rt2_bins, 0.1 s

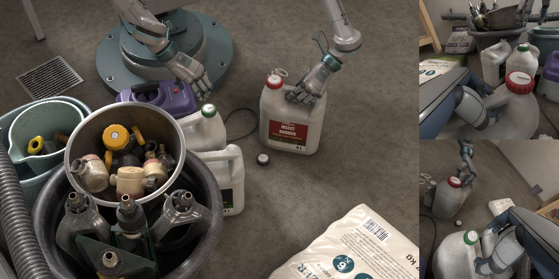R 539 -63 348, 0 0 -100, 71 71 0, 63, tips 15 8 122, 21 87 123, 4 87 123, -13 87 119, -28 88 105. L 578 240 227, -36 -45 -82, -70 71 -9, 20, tips 15 -24 122, 21 -63 123, 4 -56 123, -13 -58 120, -28 -59 107. Camera 1561 -382 1410, -60 21 -77, 39 92 -5

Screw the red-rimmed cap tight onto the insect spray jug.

0 128 128 128 128 128 128 81 128 128 128 128 128 128 128 128 128 128 128 128 128 128 128 128 128 128 128 128 128 227 129 121 127 128 132 127 128 126 127 128 128 128 128 130 128
